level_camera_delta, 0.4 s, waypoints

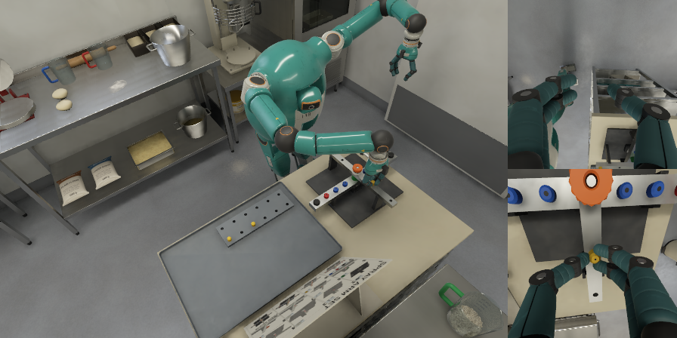R 347 970 712, 8 99 6, 84 -10 54, 3, tips 0 -11 145, 12 10 146, -12 8 146. L 580 879 1235, 0 100 -1, 54 -1 -84, 40, tips 0 29 146, 12 -29 146, -12 -28 146. Base. Camera 1099, -8 76 64, 99 10 0

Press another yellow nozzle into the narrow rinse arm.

R500513500500500500497t500506498i500494498m500496498 L500500499500500500501t500500500i500500500m500499501 B500500500
